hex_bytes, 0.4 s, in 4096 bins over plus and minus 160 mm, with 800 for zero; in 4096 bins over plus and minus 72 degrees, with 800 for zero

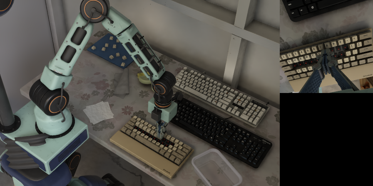R 87 1287 1048, 0 100 1, 80 1 -60, 0. Base. Camera 1332, 0 71 70, 100 0 0

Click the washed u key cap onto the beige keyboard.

81F7DC77F8018027EAFF5800800800
